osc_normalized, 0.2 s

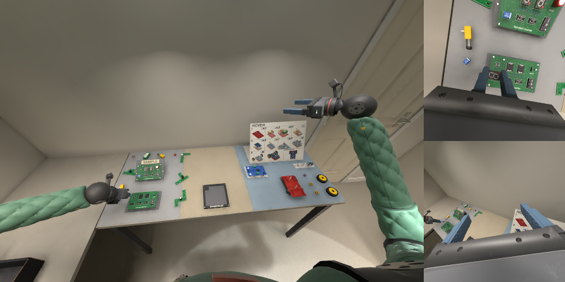R 675 -432 532, 74 58 -34, 61 -79 -1, 110. L 572 423 99, 42 -2 -91, -6 -100 0, 26. Base. Camera 143 -9 841, 74 -8 -67, -11 -99 0

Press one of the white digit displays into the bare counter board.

[0.000, 0.000, 0.000, 0.000, 0.000, 0.000, -1.00, 0.013, -0.059, -0.003, 0.007, -0.012, -0.238, 1.00, 0.000, 0.000, 0.000]
